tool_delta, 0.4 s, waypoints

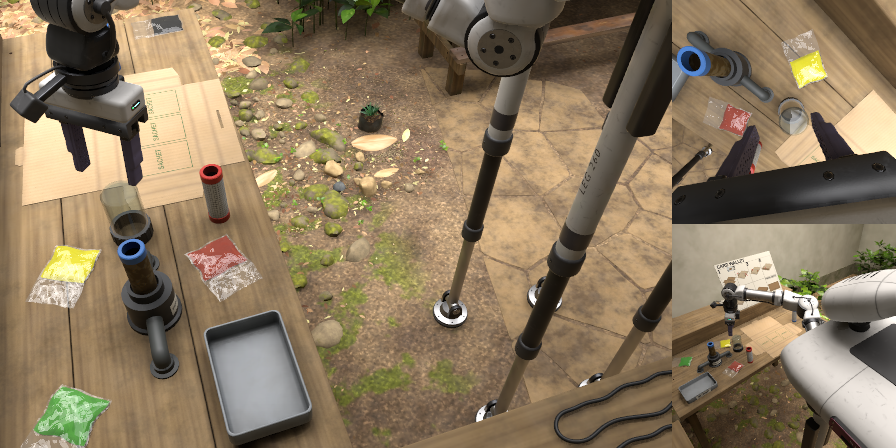R -292 561 600, -7 99 -11, -95 -4 31, 66. Camera 1517, 0 75 67, 100 0 0

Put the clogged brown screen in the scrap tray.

R565439498490517551500
